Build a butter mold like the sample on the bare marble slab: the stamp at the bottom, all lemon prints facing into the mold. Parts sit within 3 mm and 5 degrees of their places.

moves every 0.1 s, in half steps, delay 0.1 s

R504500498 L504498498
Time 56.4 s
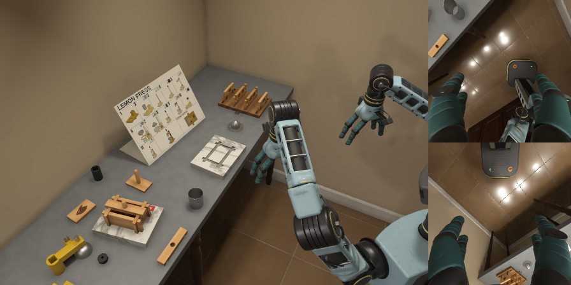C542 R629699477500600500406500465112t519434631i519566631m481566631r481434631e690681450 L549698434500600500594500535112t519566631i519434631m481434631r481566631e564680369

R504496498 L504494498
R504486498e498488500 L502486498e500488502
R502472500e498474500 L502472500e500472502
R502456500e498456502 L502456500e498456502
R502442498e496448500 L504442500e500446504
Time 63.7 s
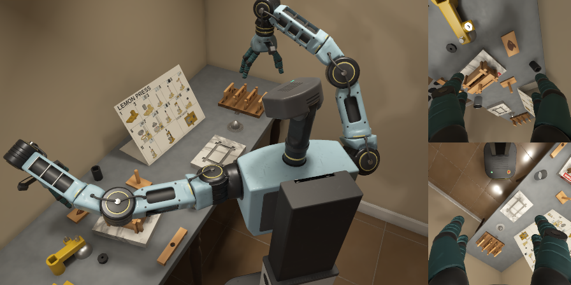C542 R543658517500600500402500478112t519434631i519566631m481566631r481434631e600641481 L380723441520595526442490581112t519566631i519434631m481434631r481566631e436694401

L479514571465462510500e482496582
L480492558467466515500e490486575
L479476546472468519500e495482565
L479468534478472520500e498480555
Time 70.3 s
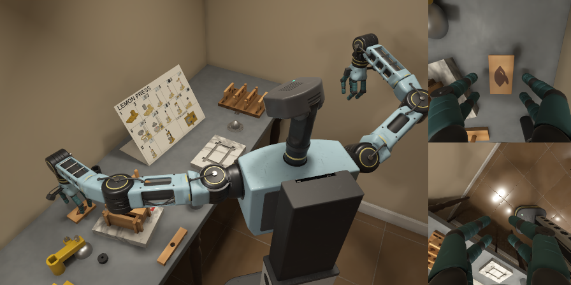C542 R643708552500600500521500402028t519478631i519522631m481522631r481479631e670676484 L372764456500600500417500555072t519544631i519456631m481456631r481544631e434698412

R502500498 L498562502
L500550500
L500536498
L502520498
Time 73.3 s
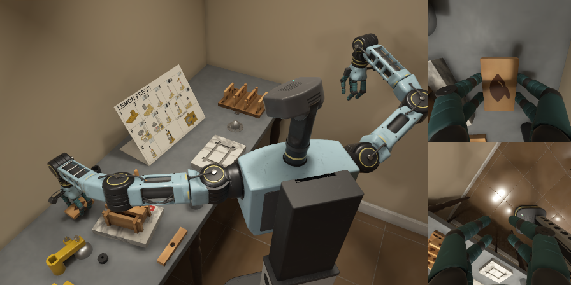C542 R643708552500600500521500402028t519478631i519522631m481522631r481479631e670676484 L371764457500600500417500555050t519532630i519467631m481467631r481533631e434698413

L502370498
L502382498
L502400498
L504428498
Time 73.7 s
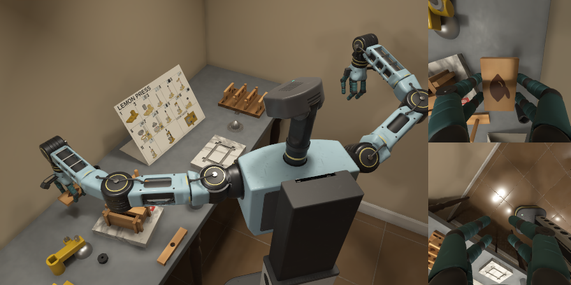C542 R643708552500600500521500402028t519478631i519522631m481522631r481479631e670676484 L371745457500600501417500555050t519532630i519467631m481467631r481533631e434696412

L504450498
hold
L502486500
hold
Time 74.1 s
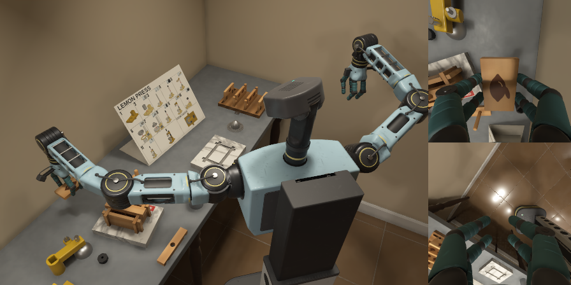C542 R643708552500600500521500402028t519478631i519522631m481522631r481479631e670676484 L371739457500600500417500555050t519532630i519467631m481467631r481533631e434695413

hold
hold
hold
B502497506
B505492515
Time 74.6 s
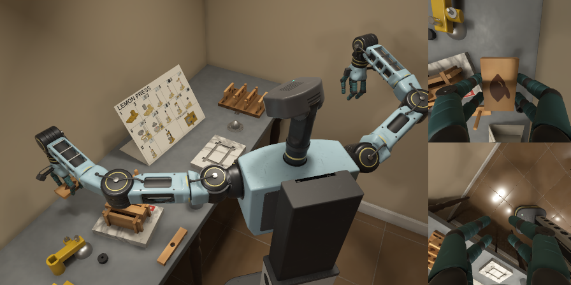C542 R642708552500600500522500402028t519478631i519522631m481522631r481479631e670676485 L371739456500600500417500555050t519532630i519467631m481467631r481533631e434695413

B510487527
B514482538
B519477549
B522472558
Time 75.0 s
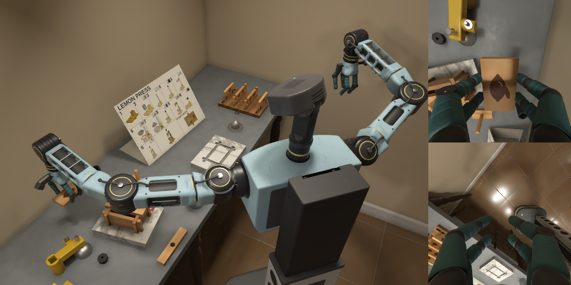C542 R634708566500600500531500405028t519478631i519522631m481522631r481479631e668676502 L374739444500600500411500546050t519532630i519467631m481467631r481533631e440695407

B525468567
B528465573
B531463579
B532462582
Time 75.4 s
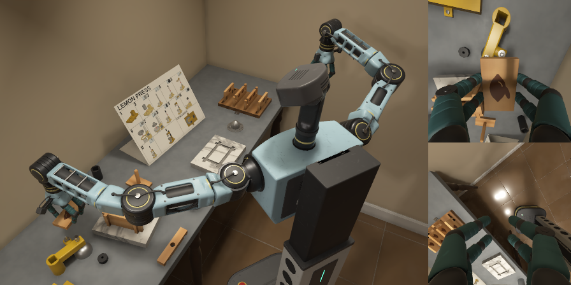C542 R612708592500600500550500413028t519478631i519522631m481522631r481479631e659676536 L383739419500600500404500528050t519532630i519467631m481467631r481533631e455695397

B532461584
B533461584
B533462583
L502498498 B531463580
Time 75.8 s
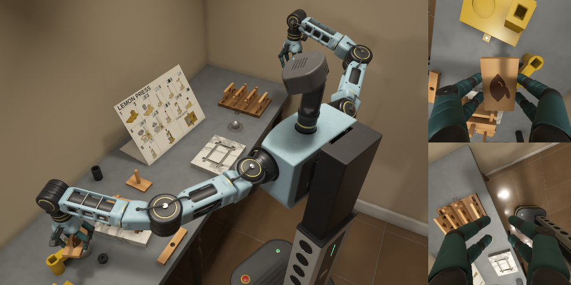C542 R581708615500600500569500428028t519478631i519522631m481522631r481479631e639676572 L399739393500600500400500504050t519532630i519467631m481467631r481533631e474695389

B529465576
B526467569
B523471561
B519475552
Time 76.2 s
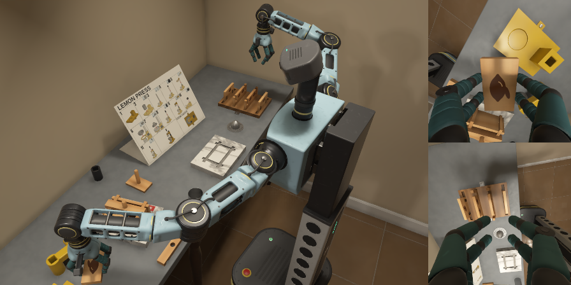C542 R551708629500600500582499443028t519478631i519522631m481522631r481479631e617676598 L417739375500600500401500484050t519532630i519467631m481467631r481533631e492695385

B516480543
B512485532
B508490520
B503496509
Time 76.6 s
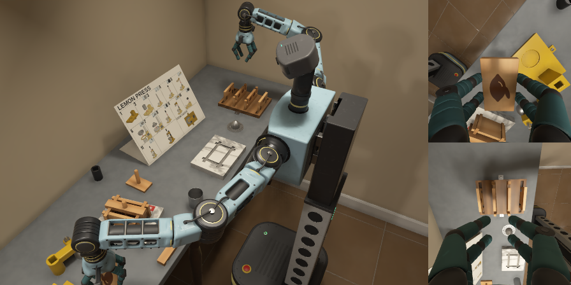C542 R535708634500600500587499451028t519478631i519522631m481522631r481479631e604676609 L426739368500600500403500474050t519532630i519467631m481467631r481533631e500695385

hold
hold
hold
hold
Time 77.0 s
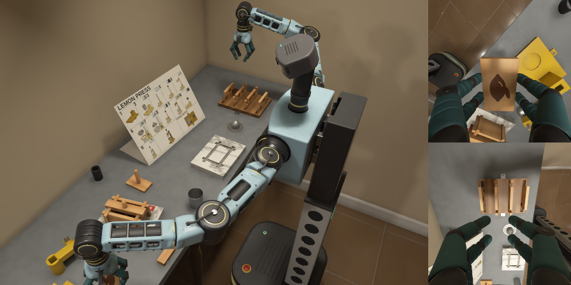C542 R535708633500600500587500452028t519478631i519522631m481522631r481479631e604676609 L427739366500600500403500474050t519532630i519467631m481467631r481533631e501695385

hold
hold
hold
hold
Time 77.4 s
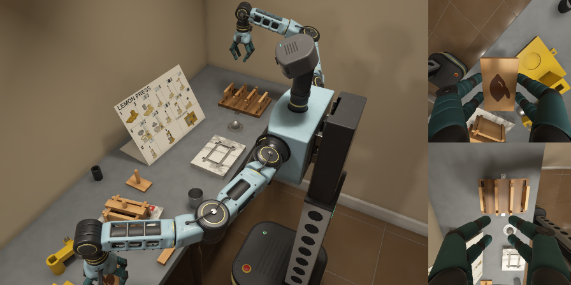C542 R535708633500600500587500451028t519478631i519522631m481522631r481479631e604676609 L427739367500600500403500474050t519532630i519467631m481467631r481533631e501695385

L507498511
L515498527
L528498553500502500500
L542498578500506500500
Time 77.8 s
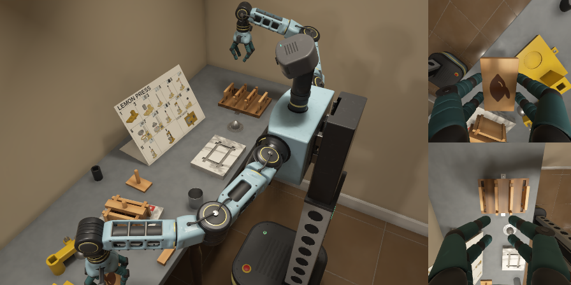C542 R535708633500600500587500451028t519478631i519522631m481522631r481479631e604676609 L428739369500600500403500474050t519532630i519467631m481467631r481533631e502695384

L555498603500510500500
L563498620502514500500
L568498630502518500500
L568498634502520498500
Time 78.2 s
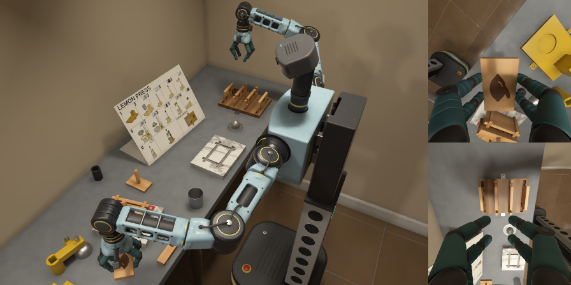C542 R535708633500600500587500451028t519478631i519522631m481522631r481479631e604676609 L437739387499600499402499480050t519532630i519467631m481467631r481533631e512699378

L568498634502520498500e523512492
L568498634504518498500e514510495
L568498634504518498500e502508500
L570498633504520498500
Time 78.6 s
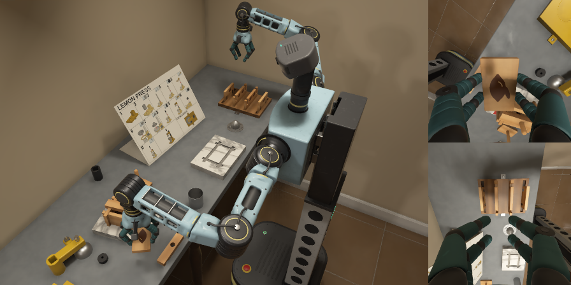C542 R535708633500600500587500451028t519478631i519522631m481522631r481479631e604676609 L447739409499600499400499491050t519532630i519467631m481467631r481533631e515700377

L570498635502520498500
L570500633502520498500
L568500634502520498500
L568500634502520498500
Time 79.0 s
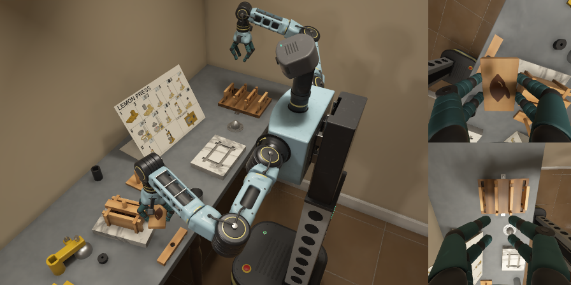C542 R535708633500600500587500452028t519478631i519522631m481522631r481479631e604676609 L456739427499600499400499500050t519532630i519467631m481467631r481533631e513700377

L568500634502520498500
L568500634502518498500
L568498634504518500500
L568498634504520500500
